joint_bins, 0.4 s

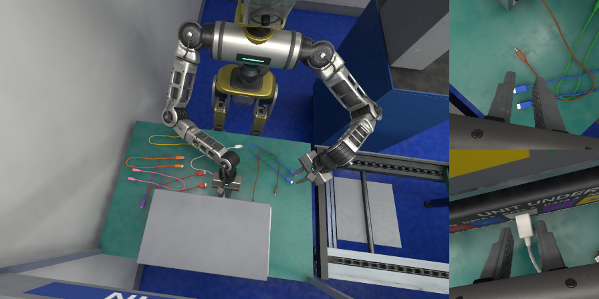R joints 49 13 -66 84 22 -80 60, 539 -26 59, 51 1 -86, 2 -100 0, 27. L joints 43 55 -35 111 76 -91 -14, 445 241 190, 19 -28 -94, -82 -57 0, 22. Torso joints 456. Base. Camera 667 -42 971, -35 -1 -94, -14 99 4

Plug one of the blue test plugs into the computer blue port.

135 126 117 165 137 115 116 62 115 154 143 112 147 137 94 50 128 128 128 128
